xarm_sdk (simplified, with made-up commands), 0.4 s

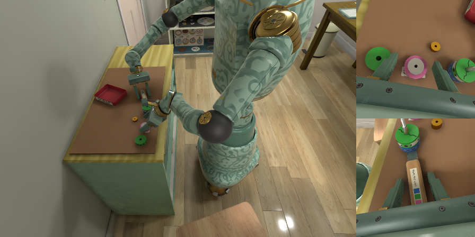R 502 -87 29, -12 70 -71, 99 17 0, 48. L 503 127 49, 68 -19 -71, -26 -97 0, 71. Base. Camera 397 739 728, -6 -67 -74, -99 15 -6
right.set_servo_cartesian([502.3, -87.3, 28.9, 180.0, -45.0, 99.5])
right.set_gripper_position(373)
left.set_servo_cartesian([503.1, 127.4, 49.0, 179.6, -44.8, -14.7])
left.set_gripper_position(549)
base.move(0.0, 0.0, 0.0)

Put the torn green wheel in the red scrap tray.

right.set_servo_cartesian([503.0, -87.4, 47.2, 180.1, -45.1, 98.4])
left.set_servo_cartesian([519.7, 184.2, 64.3, 179.6, -44.7, -15.4])
